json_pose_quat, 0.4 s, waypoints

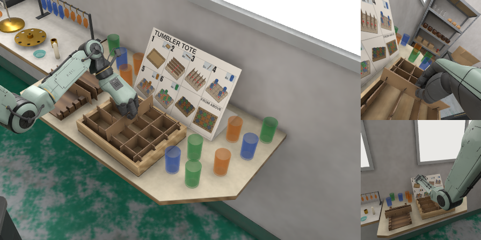R 411 -423 121, -1 -11 -99, -76 -64 8, 0, tips 19 47 148, 31 64 150, 8 65 149, -13 52 68. Base. Camera -646 -470 1160, 69 -9 -72, -10 -99 3
{"arm": {"position": [0.411, -0.423, 0.121], "rotation": [0.052, 0.905, -0.421, 0.020], "gripper": 0.000, "thumb": [0.019, 0.047, 0.148], "index": [0.031, 0.064, 0.150], "middle": [0.008, 0.065, 0.149], "ring": [-0.013, 0.052, 0.068]}, "base": [0.000, 0.000, 0.000]}

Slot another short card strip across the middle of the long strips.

{"arm": {"position": [0.411, -0.423, 0.109], "rotation": [0.048, 0.906, -0.421, 0.008], "thumb": [0.021, 0.059, 0.144], "index": [0.029, 0.056, 0.147], "middle": [0.008, 0.061, 0.147]}}
